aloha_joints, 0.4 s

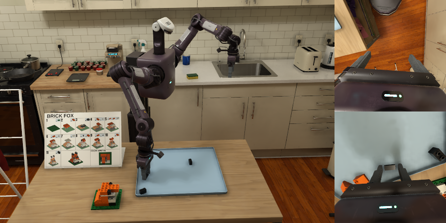R joints 22 121 -78 104 -34 16 -93, 178 -613 18, 0 0 -100, -1 -100 0, 44. L joints 147 15 -131 88 -74 55 150, 498 118 354, 0 0 -100, 0 100 0, 110. Torso joints 754. Base. Camera 674 -1755 993, -28 85 -44, 95 30 -2
[2.573, 0.264, -2.283, 1.533, -1.296, 0.961, 2.614, 1.00, 0.379, 2.103, -1.355, 1.821, -0.588, 0.281, -1.620, 0.40, 0.754, 0.000, 0.000, 0.000]

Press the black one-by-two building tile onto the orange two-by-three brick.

[2.573, 0.264, -2.283, 1.533, -1.296, 0.961, 2.614, 1.00, 0.378, 2.102, -1.353, 1.819, -0.591, 0.286, -1.620, 0.00, 0.754, 0.000, 0.000, 0.000]
